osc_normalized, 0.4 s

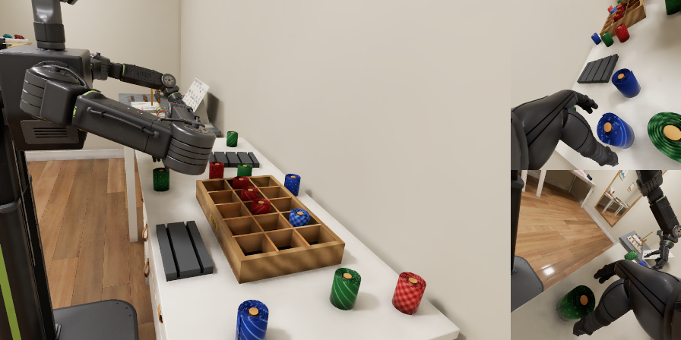R 320 24 90, -1 0 -100, -26 97 0, 74, tips 13 -4 105, 20 83 105, 6 82 105, -9 34 55, -18 33 50. L 465 488 90, -1 0 -100, -71 71 0, 74, tips 12 4 104, 20 -82 106, 5 -83 105, -8 -34 55, -18 -33 50. Base. Camera 206 -1014 488, 36 86 -36, 93 -36 9

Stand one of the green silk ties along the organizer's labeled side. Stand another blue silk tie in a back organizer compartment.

[0.000, 0.000, 0.000, 0.000, 0.000, 0.000, -0.84, 0.000, 0.000, 0.000, 0.000, 0.000, 0.000, 0.000, 0.000, 0.000, 0.000, 0.000, 0.000, 0.000, 0.000, 0.000, -0.002, 0.000, -0.004, 0.000, -0.011, -0.001, -0.85, 0.000, 0.000, 0.000, 0.000, 0.000, 0.000, 0.000, 0.000, 0.000, 0.000, 0.000, 0.000, 0.000, 0.000, 0.000, 0.000, 0.000, 0.000]
